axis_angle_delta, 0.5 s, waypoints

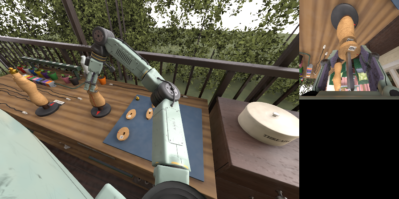R 462 556 203, -40 31 -86, -72 -69 9, 56. Base. Camera 228 44 506, 64 40 -66, 53 -85 0

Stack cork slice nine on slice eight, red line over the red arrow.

position: 0.0 0.0 -1.7; rotation: -0.91 -0.22 0.35 0.1; gripper: 5.0
base: 0.0 0.0 0.0
